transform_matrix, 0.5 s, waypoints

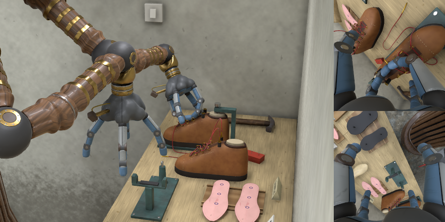R 468 -260 1074, 0 0 -100, 0 100 0, 195, tips 0 -110 179, 109 0 179, 0 109 179, -109 0 179. L 706 292 927, 38 -49 -78, -81 22 -54, 0, tips 0 8 164, 115 0 177, 0 -8 164, -115 0 178. Base. Camera 549 -1653 1790, 3 92 -39, 100 -3 -1
right matrix: -1.000 0.001 -0.002 0.468 0.001 1.000 0.001 -0.260 0.002 0.001 -1.000 1.074; gripper: 0.195; thumb: 0.000 -0.110 0.179; index: 0.109 0.000 0.179; middle: 0.000 0.109 0.179; ring: -0.109 0.000 0.179
left matrix: -0.438 -0.815 0.381 0.706 -0.843 0.224 -0.489 0.292 0.313 -0.535 -0.785 0.927; gripper: 0.000; thumb: 0.000 0.008 0.164; index: 0.115 0.000 0.177; middle: 0.000 -0.008 0.164; ring: -0.115 0.000 0.178
base: 0.000 0.000 0.000

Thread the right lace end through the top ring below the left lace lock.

right matrix: -1.000 0.001 -0.003 0.467 0.001 1.000 0.000 -0.260 0.003 0.000 -1.000 1.074
left matrix: -0.438 -0.814 0.382 0.706 -0.843 0.223 -0.490 0.291 0.313 -0.536 -0.784 0.927; thumb: 0.000 0.004 0.160; middle: 0.000 0.000 0.158; ring: -0.115 0.000 0.177
